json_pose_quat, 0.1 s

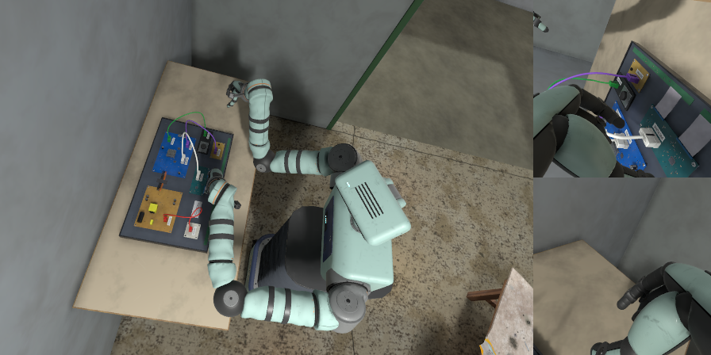R 521 -434 1042, 36 9 -93, 25 -97 0, 27, tips 13 12 104, 13 67 105, 5 37 62. L 526 -128 944, 36 -2 -93, -3 100 -3, 36, tips 12 -6 105, 12 -73 105, 6 -36 59. Base. Camera 477 316 1960, -13 -45 -88, -97 -13 21
{"right": {"position": [0.521, -0.434, 1.042], "rotation": [0.022, -0.974, -0.126, -0.186], "gripper": 0.027, "thumb": [0.013, 0.012, 0.104], "index": [0.013, 0.067, 0.105], "middle": [0.005, 0.037, 0.062]}, "left": {"position": [0.526, -0.128, 0.944], "rotation": [0.183, -0.020, 0.983, -0.012], "gripper": 0.036, "thumb": [0.012, -0.006, 0.105], "index": [0.012, -0.073, 0.105], "middle": [0.006, -0.036, 0.059]}, "base": [0.000, 0.000, 0.000]}

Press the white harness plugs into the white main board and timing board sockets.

{"right": {"index": [0.014, 0.066, 0.105], "middle": [0.005, 0.037, 0.061]}, "left": {"position": [0.523, -0.100, 0.965], "rotation": [0.180, -0.019, 0.983, -0.010], "gripper": 0.037, "thumb": [0.012, -0.005, 0.105], "index": [0.012, -0.074, 0.105], "middle": [0.006, -0.036, 0.061]}}
